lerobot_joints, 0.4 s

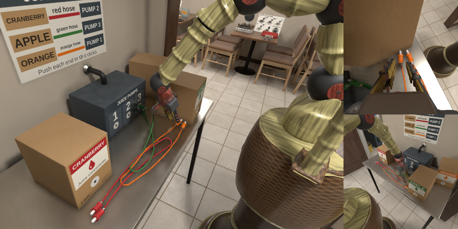R joints -25 20 60 69 -37 48 148, 546 100 70, 3 -48 -88, -100 5 -6, 33. Torso joints 362. Base. Camera 36 769 686, 51 -64 -58, -74 -67 9
{"j1.pos": -24.8, "j2.pos": 20.2, "j3.pos": 60.2, "j4.pos": 68.7, "j5.pos": -37.3, "j6.pos": 48.3, "j7.pos": 147.9, "grip.pos": 25, "t1.pos": 362.0, "forward.pos": 0.0, "left.pos": 0.0, "turn_left.pos": 0.0}

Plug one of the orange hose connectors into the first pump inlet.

{"j1.pos": -25.9, "j2.pos": 21.5, "j3.pos": 61.0, "j4.pos": 67.5, "j5.pos": -39.0, "j6.pos": 47.3, "j7.pos": 150.4, "grip.pos": 25, "t1.pos": 361.9, "forward.pos": 0.1, "left.pos": 0.1, "turn_left.pos": 0.0}
